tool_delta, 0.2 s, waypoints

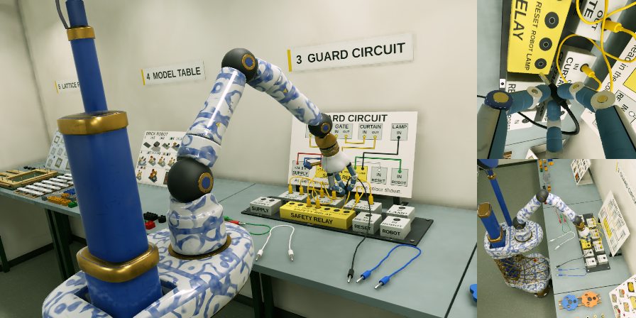R 307 444 1261, 32 92 24, 73 -40 56, 12, tips 0 -17 145, 12 3 146, -13 3 147. Base. Camera 1322, -3 24 97, 99 12 0

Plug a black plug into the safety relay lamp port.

R503498515495500499488i492499497m509499496 B500500500
